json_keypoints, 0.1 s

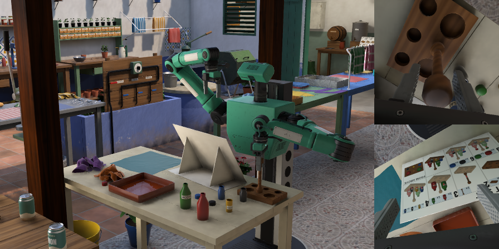R 304 -134 441, -4 0 -100, 30 96 -1, 110. L 425 265 156, -1 1 -100, 94 35 -1, 46. Base. Camera 2233 1486 887, -71 -66 -24, -68 73 -1
{"right": {"points": [308.8, -134.4, 561.3, 284.7, -196.0, 441.9, 323.1, -71.8, 440.9]}, "left": {"points": [426.3, 264.2, 276.3, 455.9, 276.6, 156.0, 393.8, 253.3, 156.6]}, "base": [0.0, 0.0, 0.000]}

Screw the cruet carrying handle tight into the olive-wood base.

{"right": {"points": [309.0, -134.6, 561.2, 284.8, -196.1, 441.8, 323.2, -71.9, 440.9]}, "left": {"points": [429.3, 264.2, 276.3, 448.8, 289.4, 156.0, 404.5, 240.1, 156.7]}}
